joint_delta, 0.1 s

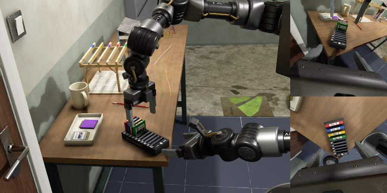R joints 107 32 -120 71 -75 20 28, 618 -360 110, 0 0 -100, -98 -17 0, 99. L joints 74 2 -99 69 -12 8 -106, 594 -206 62, 15 -90 -41, -99 -17 0, 99. Torso joints 669. Camera 1190 527 770, -49 -73 -48, -80 59 -8

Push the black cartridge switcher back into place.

R470499499488522485498500 L500500500499500500500500
